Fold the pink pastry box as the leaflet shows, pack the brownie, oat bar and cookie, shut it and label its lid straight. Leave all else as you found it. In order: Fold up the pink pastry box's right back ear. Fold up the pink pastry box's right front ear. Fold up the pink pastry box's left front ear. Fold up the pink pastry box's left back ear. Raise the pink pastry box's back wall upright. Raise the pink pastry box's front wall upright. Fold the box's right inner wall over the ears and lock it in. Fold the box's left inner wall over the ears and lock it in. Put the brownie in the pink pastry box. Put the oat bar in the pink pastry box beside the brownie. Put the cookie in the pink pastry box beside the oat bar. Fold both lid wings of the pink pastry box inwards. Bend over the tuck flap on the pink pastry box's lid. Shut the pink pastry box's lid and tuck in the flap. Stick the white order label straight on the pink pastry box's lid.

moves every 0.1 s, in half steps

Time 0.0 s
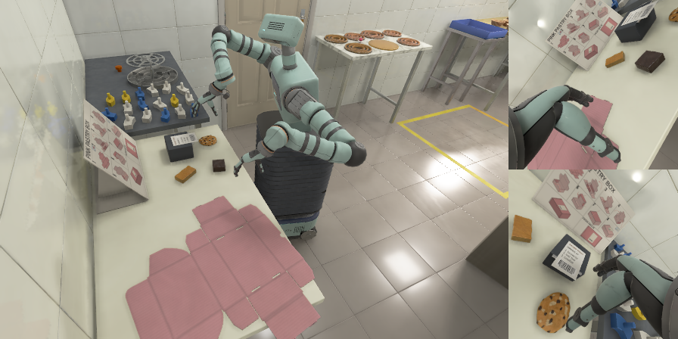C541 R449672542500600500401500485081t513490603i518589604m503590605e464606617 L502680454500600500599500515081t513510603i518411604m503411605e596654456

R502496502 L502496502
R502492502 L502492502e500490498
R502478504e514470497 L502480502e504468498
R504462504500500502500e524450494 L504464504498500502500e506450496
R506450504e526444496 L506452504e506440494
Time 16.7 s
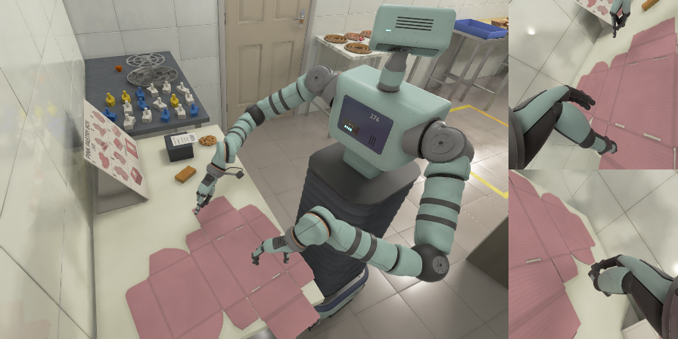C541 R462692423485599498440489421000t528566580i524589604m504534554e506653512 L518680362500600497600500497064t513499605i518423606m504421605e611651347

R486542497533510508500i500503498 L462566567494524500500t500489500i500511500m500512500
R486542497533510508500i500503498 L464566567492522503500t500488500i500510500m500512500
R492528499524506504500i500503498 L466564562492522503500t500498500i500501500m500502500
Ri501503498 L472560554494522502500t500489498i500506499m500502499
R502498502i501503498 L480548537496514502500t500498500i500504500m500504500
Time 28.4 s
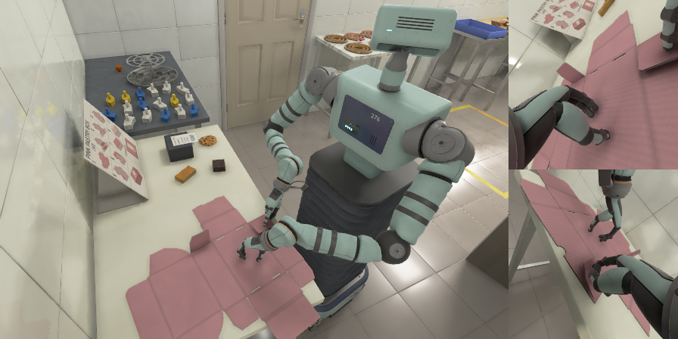C541 R524709426497600498435497424000t527565579i523592602m504534554e527671518 L506710382495599491596502473033t512483604i518435606m504440605e600661363

L504522496t503490499i499509499
Ri501501500 Li500509499
L506522494i500509499
R500498500i501501499 Lt502496500i500510499
R495482508i501502499e489490511 Lt502497500
R485460521500500498500i501501499 L506524494t501498500i500511499
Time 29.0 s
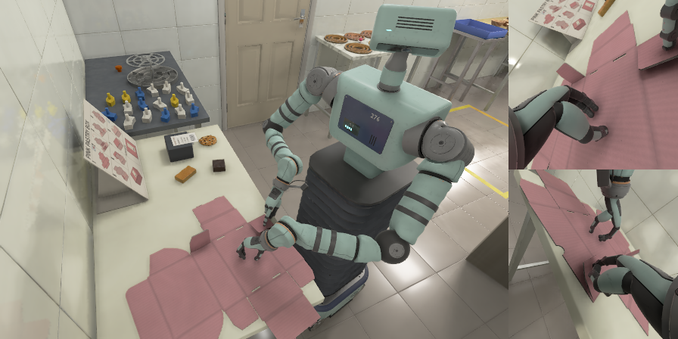C541 R524707427497600498435496424000t527565579i524593602m504534554e526670518 L505710382495599491596502473028t513479604i518436606m504440605e600661363

R484444523 Li500512499
R485436519i500499500 Lt501499500i500512498
R478442497500496500500 Lt501499500i500512498
R470456472502490500500 Lt501499500i500512498
R462470446504488498500e455474453 Lt501500500i500510498
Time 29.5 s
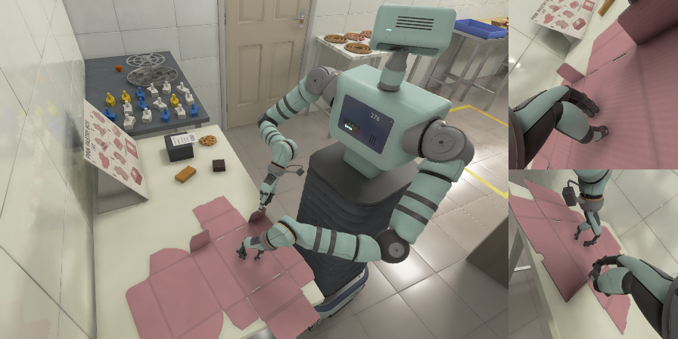C541 R518693428498600498438497422000t527565579i525593601m504534554e520665519 L505710383496599491596502473026t513479604i518441605m504440605e600661363

R453480429504486498500 Lt501501500
R451486423502482498500 Lt501501500
R453486425502482498500 Lt501502501i500505499
R468490448 Lt500503501i500502500
R489496481500496500500 Lt500504501i500500501
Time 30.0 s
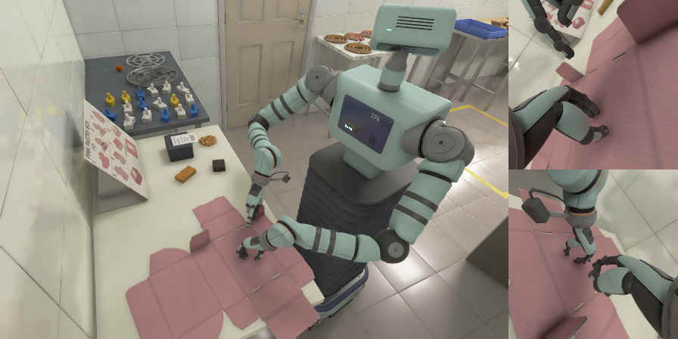C541 R506689411500600500448501414000t527565579i525593601m504534554e510658503 L505710382497599490596501473023t514479603i518446604m504440605e600661363

R498498496 Lt500505502i500499501
Li500497501
Lt500506502i500496501
Rt500497505i499499501m500500502 Li500495501
Rt498480519i497499502m500499514 Lt499508502i500494501
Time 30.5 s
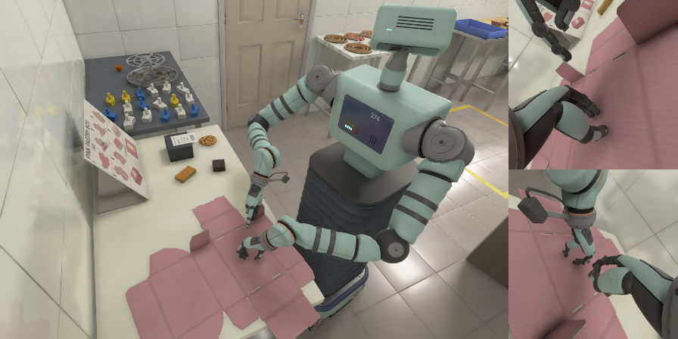C541 R506689410500600500449500414000t527565580i524593602m504533554e510658503 L505710382497599490596500473023t513478604i518445604m504440605e599661363

Rt493456526i495498502m500516540 Lt499509502i500493501
Rt489437519i495497502m499541547 Lt499510502i500492502
Rt488444506i496497501m499551533 Lt499511501i500492501
Rt491464498 Lt499512501i500491501
Rt495483496m500521500 Lt499513501
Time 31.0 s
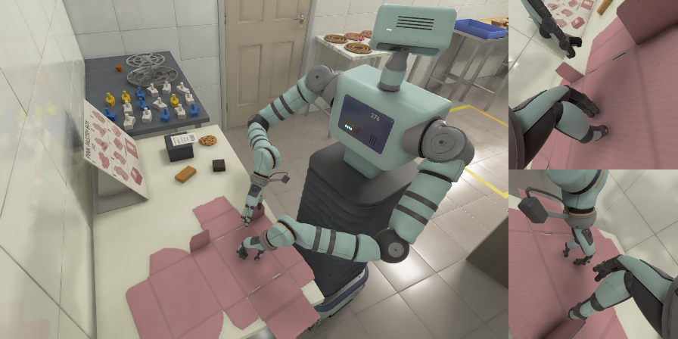C541 R506689410500600500449500414074t515496605i518588605m504579606e510658503 L505710382497599490596500473024t513478604i517443604m504440605e599661363

Rt498493498m500511499 Li500490502
Lt499514502i501490502
R500500496500498500500t500506501i500499500m500497500 L508518493t499516501i501487502m500498500
R494512474500486504500t500513501i500493500m500489500 L521490481t499524500i501480501m500492500
R489526449502472506500t500515501i500490500m500488500 L538456467498498500500t499527499i501476500m500490500
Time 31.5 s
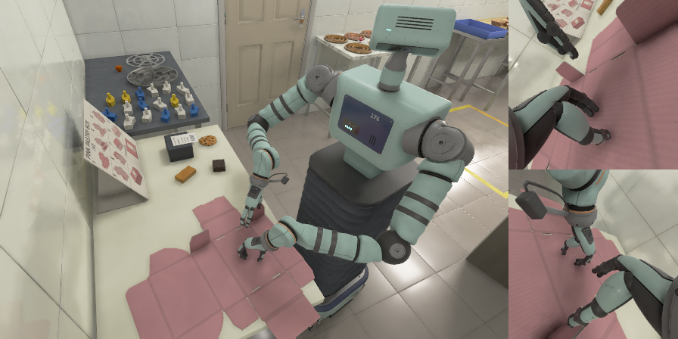C541 R505690408499600500453500412075t513496604i517583606m504584605e510657501 L507709381497599490596500473043t512491605i518433606m504437605e602661361

R488532439503464508500t500512500i500491499m500488500 L564452466496486500500t500508499i500489499
R490532441503462510500t500512500i500491499m500488500 L592472472492474497500t501495500i499503499
R492530446501462510500t500513500i500489500m500488500 L607486475490470497500t501490500i499508500
R493530452501464508500t500507500i500487500m500488500 L609492477490468497500i500506500
R494526468500476506500t500504500i500495500m500495500 L609496475490468495500
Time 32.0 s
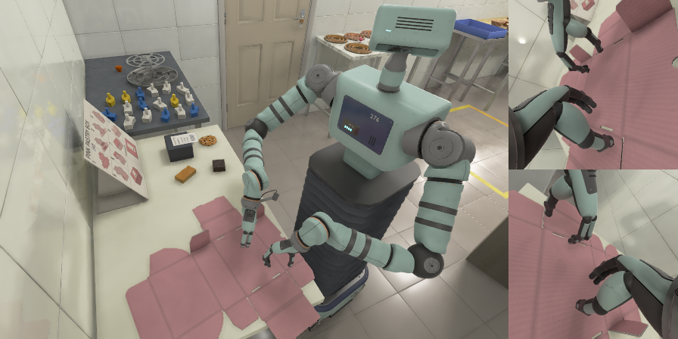C541 R502700392491600502486500401038t513515605i517566605m504565605e508653488 L531702372501599483600498495052t513493604i518428605m504429605e623664355

R495518484t500503500i500495500m500496500 L606498473488468495500
R497512492t500506499i500496499 L607498475488468497500
R500510496t500500499i500499500 L609498475490468495500
R502510500t500506499i500496499m500498499 L609496475490468495500
R500512500t500499500i500500501m500499500 L605496475488470495500
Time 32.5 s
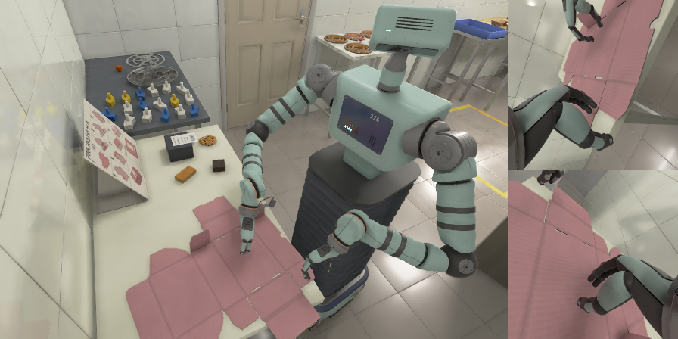C541 R501704389490599501490500401029t513519604i517560605m504561605e509654485 L560702364511596475597495525051t513492604i518429605m504429605e648666358

R500512500t500499501 L567498485492480497500
R500512502m500501501 L524498494
R500512504 L504498500
R500512502
R500512502
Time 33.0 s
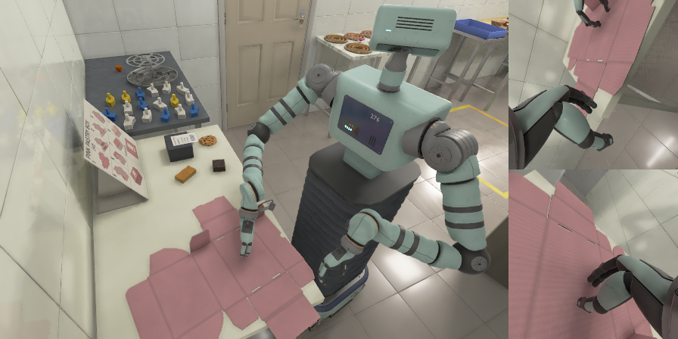C541 R501708389490599501490500401030t513518605i517561606m504561606e511655484 L569702362514595473594495533051t513492604i518429605m504429605e655665359

R502510502
R502504502
hold
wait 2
L500498502
Ri501500500
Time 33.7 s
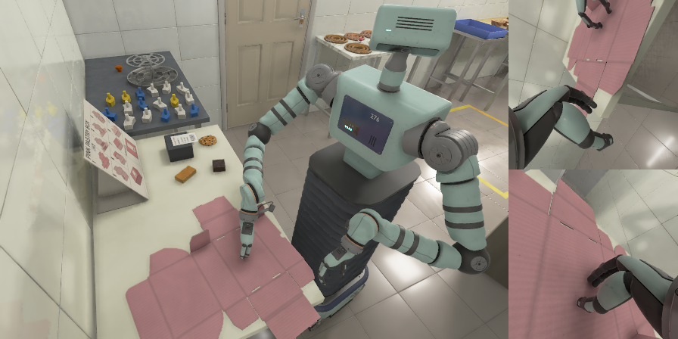C541 R501710389490599501490500401030t513518605i517560606m504561606e511656484 L569702362514595473594495533051t513492604i518429605m504429605e655665359

Ri501500499 L500500504
hold
L500498502
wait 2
R502500502
R502506502
R500512502i499500501
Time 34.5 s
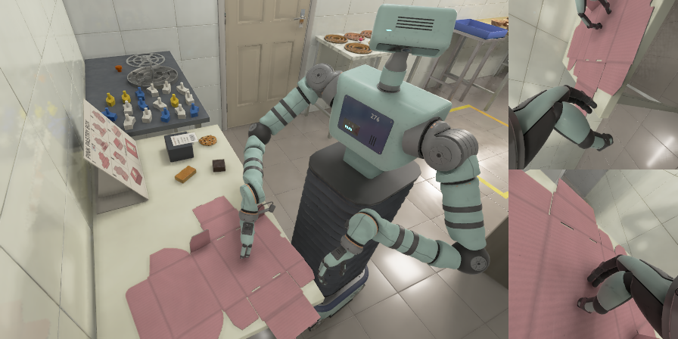C541 R501710389490599501490500401030t512518605i518560605m504561606e511656484 L569702362514595473594495533051t513492604i518429605m504429605e655665360

R500516502
R500518504i500501501
Rt502501500
Rt503502500i501502501
Ri501503501
Rt504502500
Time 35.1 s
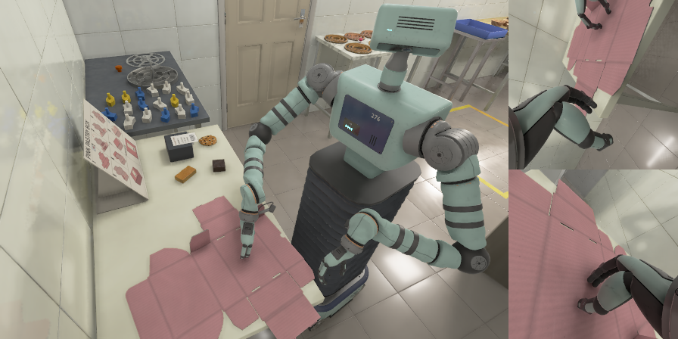C541 R501710389490599500490499401030t511517604i517559605m504561606e511656484 L569702362514595473594495533051t513492604i518429605m504429605e655665360

Lt502499501i500498500
Lt523486500i501490499m500492501
Rt504502500i501504501 Lt542466490i502473493m500474500
Rt504503500 Lt542448475i504458480m500455490
Rt505503500 Lt518440463m500455481
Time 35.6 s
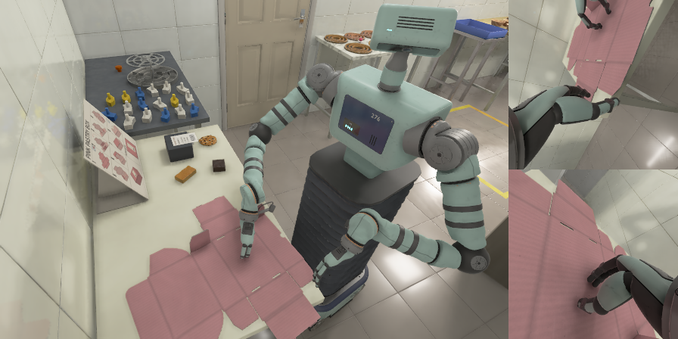C541 R501710389490599500490499401030t512517604i518559605m504561606e511656484 L569702362514595473594495533047t561453590i521394594m503393602e655665360

Lt494451467i502482487m500471482
Ri501504501 Lt486472480i501492493m500487489
Lt491490494i501496496m500499499
Ri500505501 Lt496501504i501503503m500519513
Rt505503500 Lt493508510i502512511m500561516
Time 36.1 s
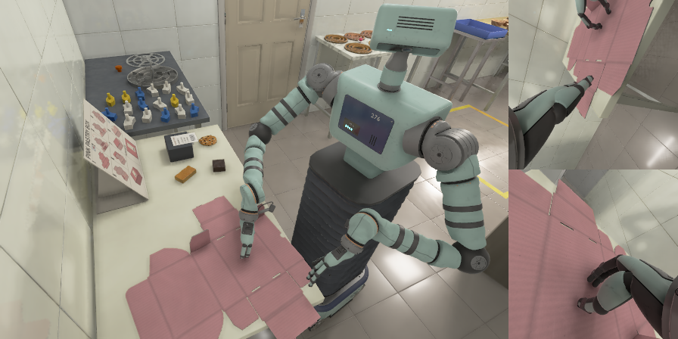C541 R501710389490599500490499401030t512517604i518560605m504561606e511656484 L569702362514595473594495533019t550417567i523384586m503387598e655665360

Lt486513513i502518514m501586484
Rt506503500 Lt480515510i501520513m501567454
Lt483511505m501531456
Lt490505502m500505478
Ri501505501 Lt497502501i500504502
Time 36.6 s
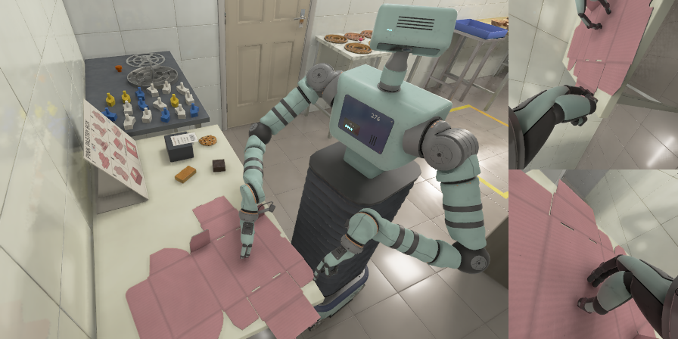C541 R501710389490599500490499400030t512518604i518560605m504561606e511656484 L569702362514595473594495533000t527432579i524406601m504467558e655665360

Ri501506501 Lt500502501m500500495
R500520502t507504499 L498506500m500499496
R500522502 L496520500t500502500
R500524502t507504500 L494532500
L494538500
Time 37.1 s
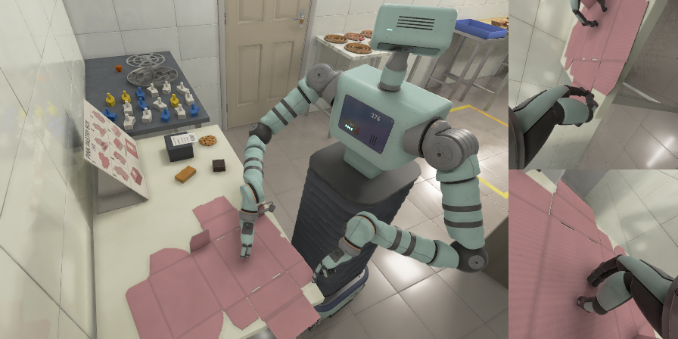C541 R501710389490599500490499401029t514519604i518560605m504561606e511656484 L568707363514595473594495533000t527434579i524408602m504466554e655666360

Ri500506502 L494532504502500502500
Rt504502501 L491516511504500504500
Rt502501500 L491506511513500507500
Ri501507501 L494504502523500514500
Rt501500500i501508501 L500506498529500520500e535470478
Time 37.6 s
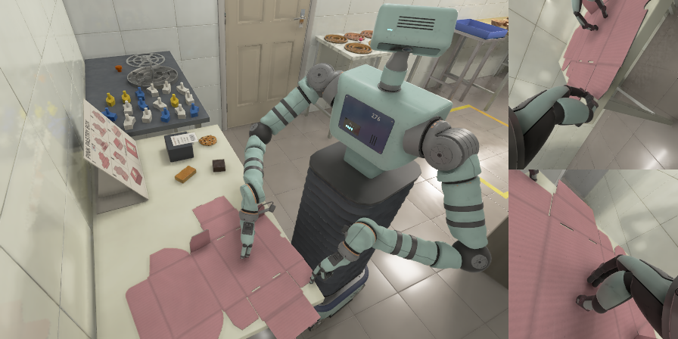C541 R501710389490599500490499401028t516519604i517559605m504561606e511656484 L567711365506599485594499533000t527435579i521409603m504466554e657666361

Rt500500501 L500506496532500522500
R498524504t499500501 L500506496532500522500i503498499
Ri502509501 L500508496531502520500i504498499
Rt498499501 L498506498531502520500i504497498
Rt498499500 L498498500532502522500
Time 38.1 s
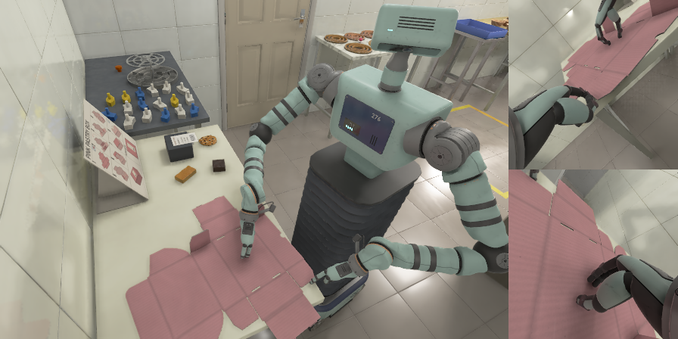C541 R501710389490600500490499401028t515520605i517560606m504561606e511656484 L567713365486598515593508535000t527435579i521408602m504466554e666658356

Rt497498500i502509501 L494486502529502520500i505497499
L492474505523500514500
Rt497498500 L489466513517500511500
Rt496498500 L481458521i506497499
L476456530500502500500
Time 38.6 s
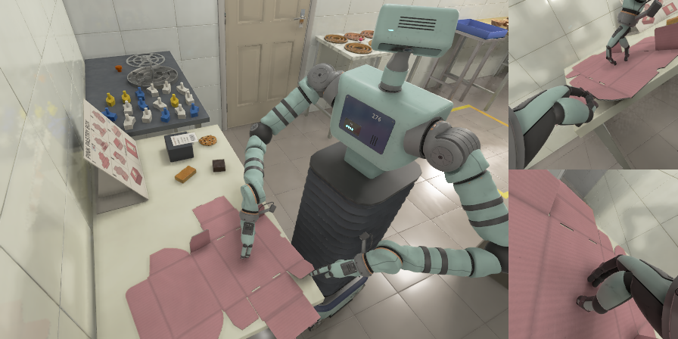C541 R501710389490599500489499401029t515519604i517561605m504561606e511656484 L565704368474592529592514537000t527435579i522407602m504466554e669652353

Rt495498501 L468462538496504496500i507498498
L463472545491504493500i503500499
L463482549485502489500i498501500
Rt494496500i502507500 L463492549481500485500i497501501
Rt493496500 L461502549479500483500
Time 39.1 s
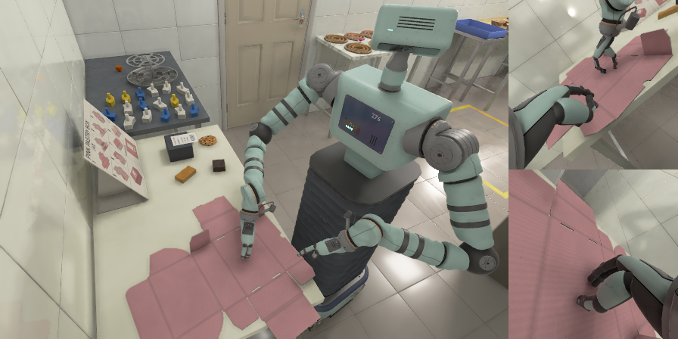C541 R501710389490600500489499401029t515520604i518562605m504561606e511656484 L556699380484597518593509535000t527435579i525407601m504466554e658663357

L461512549479500485500i499501501
Rt493496501 L465522544477500486500
Rt493496500i502504501 L470530538479500485500
Rt497501500i500500501m500499499 L476536532485500489500e454524531
Rt499507499i499495500m500497499 L481532521489500493500
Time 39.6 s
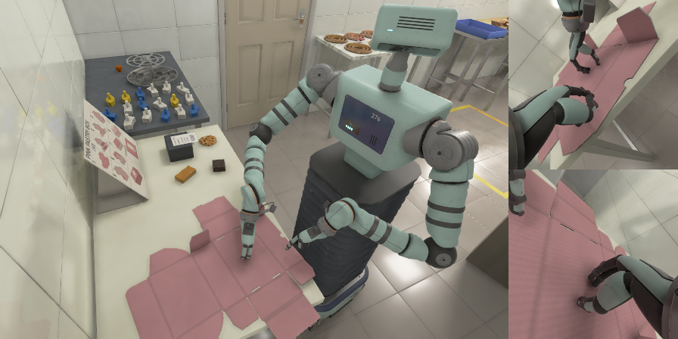C541 R502710388490600500490499401031t513519604i518564605m504560605e512656483 L549707391496600500594504533000t527435579i525408602m504466554e641674368

Rt500513497i499491498m500495498 L491516509
Rt501515497i499489499
Rt501513497i499490499
Rt500505499i500493499m500500501
Rt499488503i500500501m500505502
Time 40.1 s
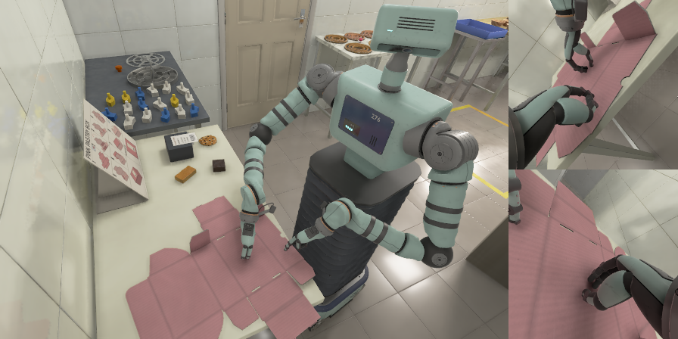C541 R502710388490600499490498401015t514531602i518560604m504556604e512656484 L549709391496600499594504533000t527435579i525408602m504466554e640675369

R495524512
Rt499487502i500501502 L496498502
Rt499486502i500501502 L496500500
R495526510t499485502
Rt499487502
Rt500487502
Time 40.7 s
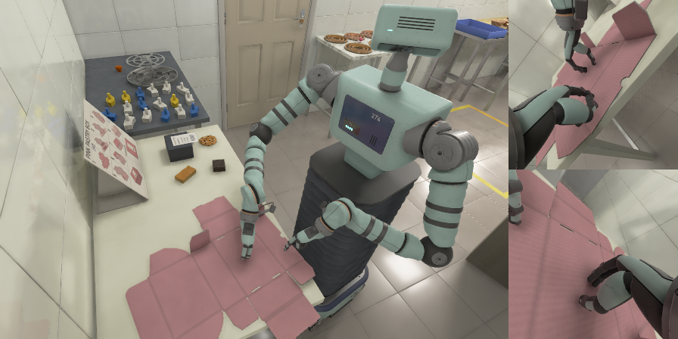C541 R502710388490600498490497401026t513522604i518560605m504561605e512656484 L548709391496600499594504533000t527435579i525408602m504466554e639675369

L500498496
Rt500488501 L518488469
Rt500488501 L540478437
L551474420
Rt500489501 L555472418e564440440
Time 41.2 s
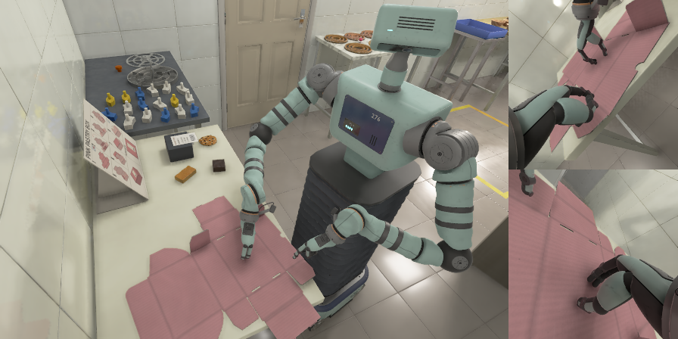C541 R502710388490600499490498401031t513517604i518560606m504561605e512656484 L556705379496600499594504533000t527435579i525408602m504466554e649668361

L553472418500500498500e564430442
L549476423e563428452
Rt500493501 L536496441506500504500
Rt500495501 L522522462517500511500
Rt499497500 L509544481523500514500
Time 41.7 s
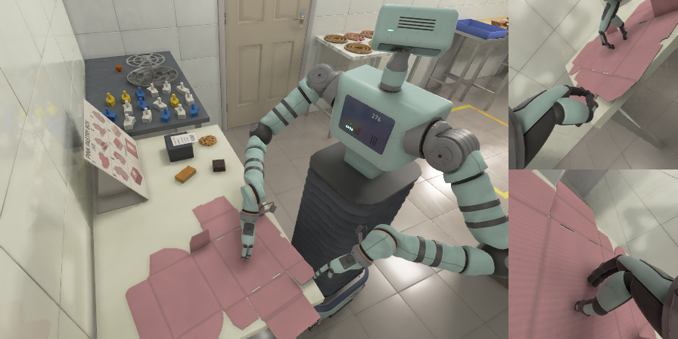C541 R502710388490600500490499401037t513512605i517561606m504561605e512656484 L568703362492600505594506533000t527435579i525408602m504466554e665652351

R493528509t499499500 L502556494527500518500
Rt499501500 L494552504527500518500
Rt499503500 L489538511523500516500
Rt499504500i501501500 L487518513515500509500
Rt499505500 L487500513506500504500
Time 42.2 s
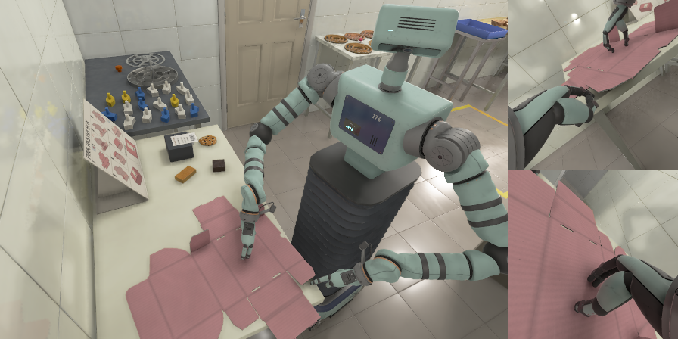C541 R502710388490600500490499401037t513511605i518561606m504561605e511656484 L567714363478594526593512535000t527435579i525408602m504466554e668653353

Rt499506500i501500500 L489486511500500500500
Rt499507500 L491476509
Rt499508500 L491470511502500502500
Rt499509499i500498500 L487466513508500503500
Rt499510499 L483464517
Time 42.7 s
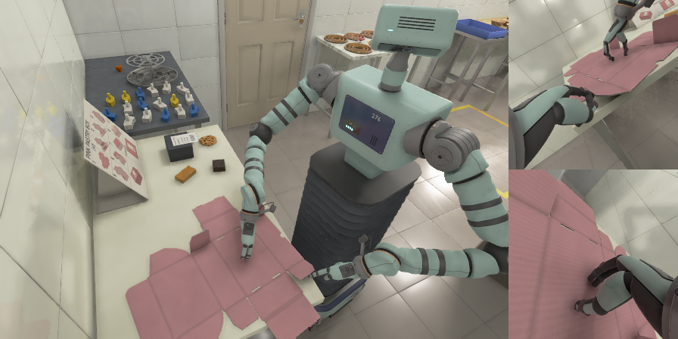C541 R502710388490600500490499401036t513512605i518562605m504561605e511656483 L565708367476593528593513536000t527435579i524408602m504466554e668653353

Rt499511499 L478464526
Rt499512499i500497500 L472468532496500498500i500499499
Rt499513498 L468472538492500495500
Rt499514498 L467482542487500491500
Rt499515498i500496500 L463490545483500487500
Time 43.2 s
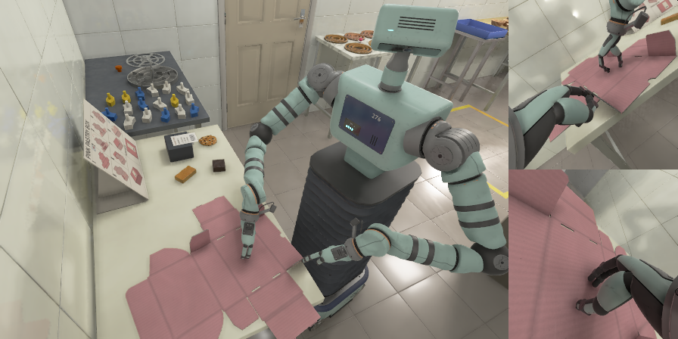C541 R502710388490600500490499401033t512515605i518562605m504561605e511656483 L559700376479595524593511535000t527435579i523408602m504466554e661659356

Rt500513498 L461498549481500485500i501500500
Ri500496500 L463506549479500485500
Ri500496500 L465516544479500485500
Rt501503500 L469524540479502485500i501501500
Rt501500500i500497501 L474532534483502487500i501500500
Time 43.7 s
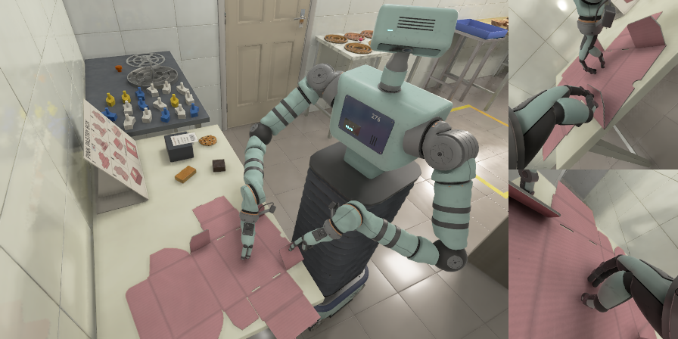C541 R502710388490600498490497401021t512527603i518560605m504561605e512656484 L551703388492600504594506534000t527435579i524408602m504466554e644672365

Rt501498501 L482536525487500491500i501501500
Rt502496501 L489524515i501500500
Rt502494501 L494508506i501501501
Rt502493501 Li501500501
Rt502492502 L498500500
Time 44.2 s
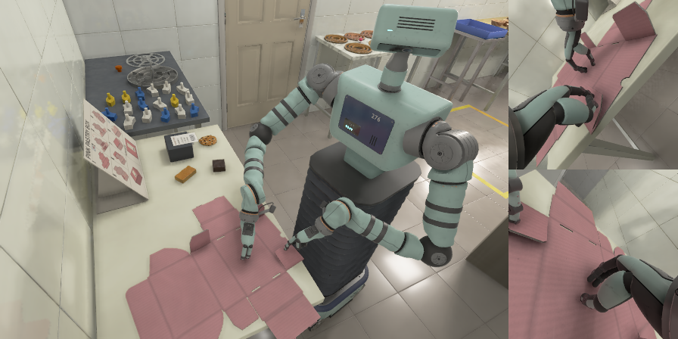C541 R501710388490600498490497401023t512525603i518560605m504561605e512656484 L548709391496600499594504534000t527435579i525408602m504466554e640675370

Rt502491502i500498501 L498498498
R495528510t502490502i500499501 L505476488i500499500
Rt502489502 L514452473i500499499e512484473
Rt502488502 L516436469i499499499e508482469
Rt502487502 L512430469i499500500e500484474
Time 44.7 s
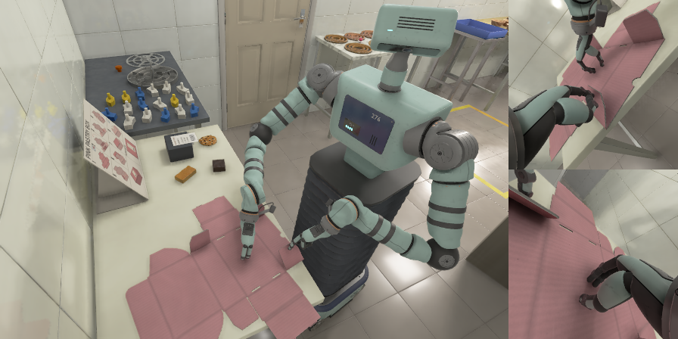C541 R501710388490600498490497401024t513523604i518559605m504561605e512656484 L551699386496600499594504533000t527435579i525408602m504466554e641672365

Rt502486501i499500501 L497448450496500496500
R495528512t502486501 L483470429491500493500
Rt502486501i500501500 L474484414491500493500
Ri500501500 L470492406489500493500
Rt501489501 L462500408489500493500
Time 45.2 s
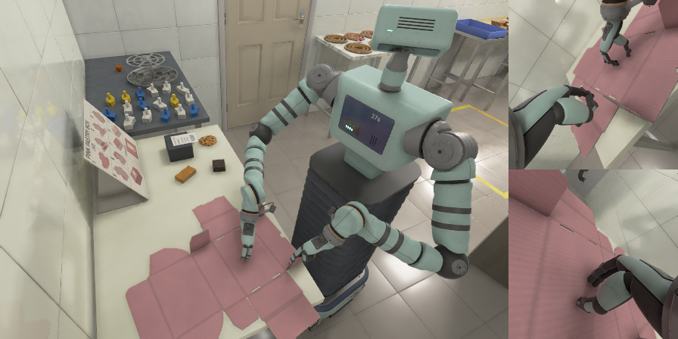C541 R502710388490600499490498401030t514517604i518560605m504561605e512656484 L548691366501600492594501533000t527435579i524407602m504466554e638665355

R495526510 L452508415489500493500
Rt500491501i500501500 L443516422487500493500
L437524426485500491500
Rt499494501 L433526428485500491500
L433526430485500493500
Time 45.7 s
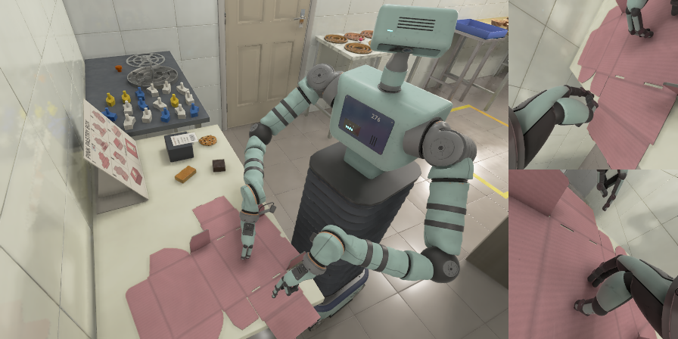C541 R502710388490600501490500401036t514512605i518561605m504561605e511656483 L533697343509598482594497533000t527435579i524407602m504466554e624659350

Rt498498501 L440530436485500493500
Rt498500500 L446532445487500493500
Rt498501500 L464532466
Rt497502500 L481534485496500498500
R495524510t497503500 L492536499
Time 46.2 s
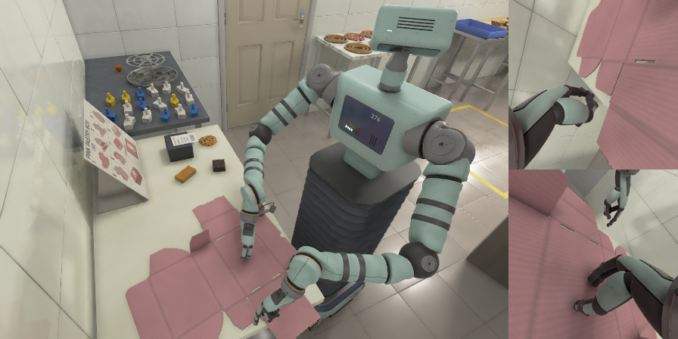C541 R502710388490600501490500401036t514512605i517561605m504561605e511656483 L522705331515595474594495534000t527435579i524407602m504466554e611656351

Rt497504500 L494536504
Rt497505500 L491524511502502504500
Rt497506500 L489510515506500506500
Rt496507499i501498501 L493504511517500511500
Rt496507499 L498504502527500518500i500499499
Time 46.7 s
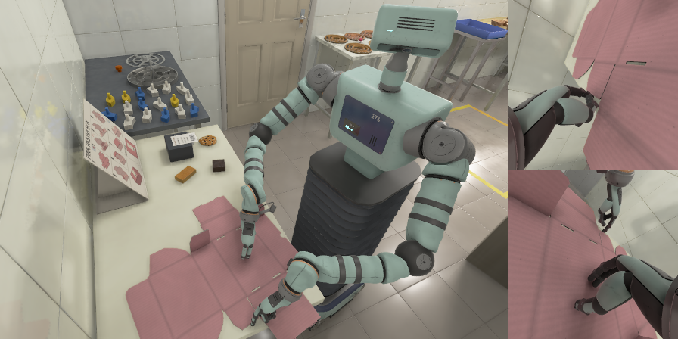C541 R502710388490600501490500401035t514513605i518562605m504561605e511656483 L520711333510597480594498533000t527435579i522408602m504466554e611658353

Rt496508499 L500506498530500522500i502499499
Rt498506499 L500508498531502520500i503499499
R495524508t499506499 L500506498531502520500e521492487
Rt500506499 L500506498532500522500
L500502500532500522500i504499500
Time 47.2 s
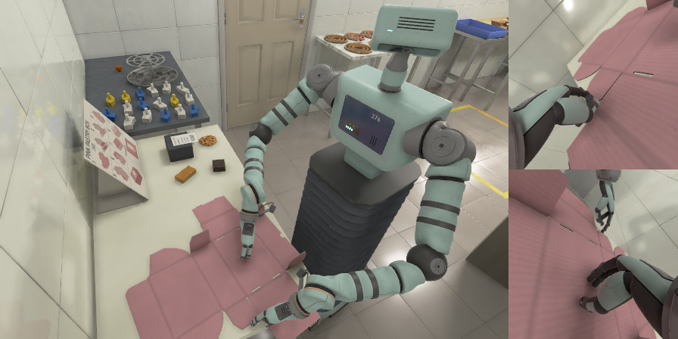C541 R501710388490600499490498401026t510521604i518560605m504561605e512656484 L520713333489599509594507534000t527435579i522408602m504466554e617657350

Rt501501500 L498494502529502520500
Rt501499500i499500500 L494480506525502516500i505499499
Rt502498501 L491468511519500513500
Rt502497501 L485462521511500507500
L480460529i506499500
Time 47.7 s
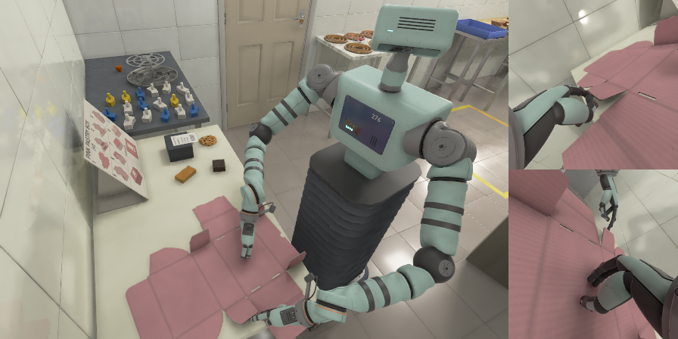C541 R501710388490599499490498401025t510522604i518560605m504561605e511656484 L519707334475592529592513537000t527435579i523408601m504466554e620657349

Rt503496501i500501501 L474462538498504498500
Rt504495501 L471466544494504494500
Rt504495501 L465478550487502489500
Rt504494501 L462492555483502485500i502502500
R497526508t505493501i501503501 L462506555479502481500i501505502
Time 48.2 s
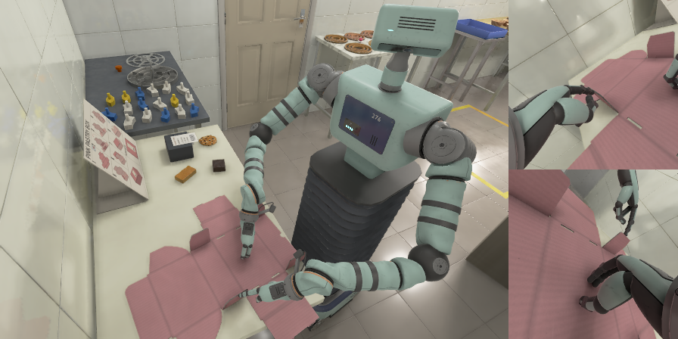C541 R501710388490599499490498401026t511521604i517559605m504561605e512656484 L512698346478595522593513536000t527435579i531402599m504466554e615656349

R496526506 L459514553477502480500i497504502
Rt505493501 L463526547476500478500i494504503
Rt505492502 L467530542477500482500i495506503
Ri500504502 L474532536481500485500i498506502
L480536529485500489500i498505502
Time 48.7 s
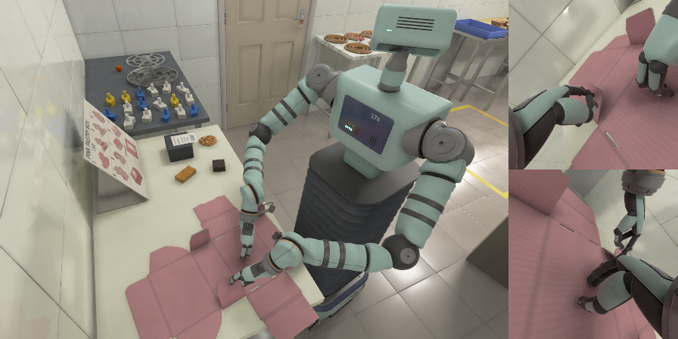C541 R501710388490600500490499401027t512520604i518558605m504561605e511656484 L503705357494600503594505533000t527435579i526408602m504466554e601658358

R499524508t505492502 L489524517492500495500i498504501
Rt505492501i500506501 L496508506
Rt505491501
Ri500507501 Li499501500
Rt505490501 Li499500500
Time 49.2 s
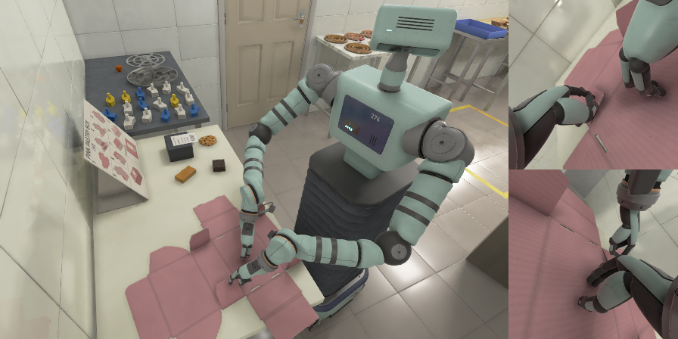C541 R501710388490600500490499400027t512520604i518558605m504561605e511656484 L502709359496600499594504533000t527435579i524411603m504466554e599659361

Ri500508501 Li499499500
Li500498500
Rt506489501i500509501 L500500498i500499500
Li501498499
Rt506488501i500509501
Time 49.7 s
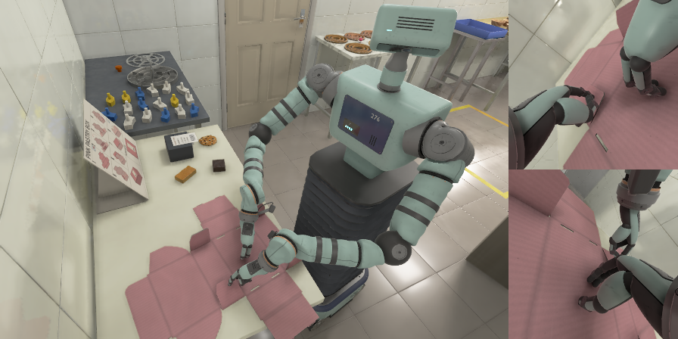C541 R501710388490600500490499400027t512520604i518559605m504561605e511656484 L502709359496600499594504533000t527435579i524409602m504466554e599659361

hold
Rt506487501i500510501 Li500498500
L504490496i500499500
R499524508 L511468483i500499500
Rt507486501i500511501 L516448477500500498500
